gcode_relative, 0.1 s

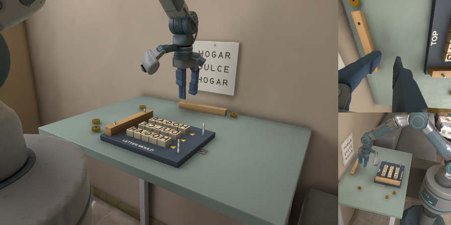R 483 -469 85, 7 -6 -100, -37 92 -8, 34. Base. Camera -348 -220 311, 92 -22 -32, -22 -97 2

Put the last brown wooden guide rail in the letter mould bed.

G91 G1 X7.7 Y-18.9 Z-8.2 A-0.9 B0.1 C6.1 S33.6
